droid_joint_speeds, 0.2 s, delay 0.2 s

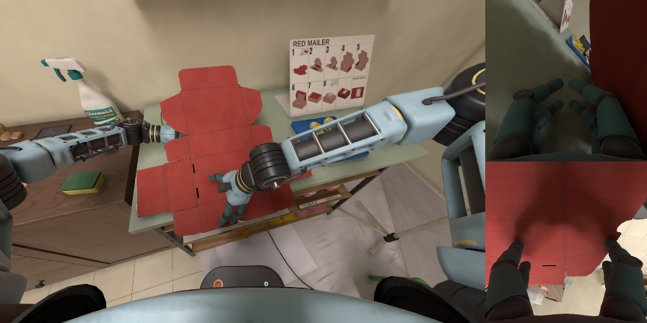R joints 110 27 -115 129 -101 39 88, 327 79 27, 10 48 -87, -94 -25 -25, 112, tips 18 -69 130, 19 65 131, -19 67 131, -19 -66 131. L joints 86 51 -112 74 2 54 -154, 563 167 46, 17 -95 -26, -66 -30 68, 6, tips 19 11 131, 19 -12 131, -19 -12 131, -19 12 131. Torso joints 582. Base. Head -1 52. Camera 121 35 465, 62 -4 -79, -2 -100 3

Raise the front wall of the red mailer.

[-0.29, 0.14, 0.13, -0.11, 0.29, -0.05, -0.27, 0.08, 0.002, 0.005, 0.003, 0.000, 0.000, 0.000, 0.000, 0.000, 0.000, 0.000, 0.000, 0.000, 0.03, 0.02, -0.03, 0.08, 0.01, -0.05, -0.01, 0.93, 0.000, 0.000, 0.000, 0.000, 0.000, 0.000, 0.000, 0.000, 0.000, 0.000, 0.000, 0.000, 0.000, 0.000, 0.000, 0.00, 0.00, 0.00]
